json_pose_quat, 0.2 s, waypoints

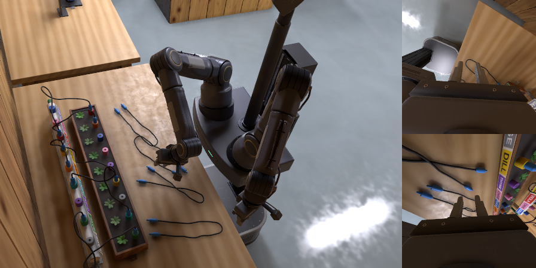R 406 70 91, 26 -43 -87, 92 -15 35, 28. L 250 430 182, 0 0 -100, 94 33 0, 28. Base. Camera 767 863 1326, -35 -54 -76, -90 41 13
{"right": {"position": [0.406, 0.070, 0.091], "rotation": [0.256, 0.758, 0.600, -0.032], "gripper": 0.028}, "left": {"position": [0.250, 0.430, 0.182], "rotation": [0.002, 0.580, 0.815, 0.000], "gripper": 0.028}, "base": [0.000, 0.000, 0.000]}

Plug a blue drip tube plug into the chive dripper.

{"right": {"position": [0.416, 0.052, 0.085], "rotation": [0.283, 0.645, 0.705, -0.085]}}
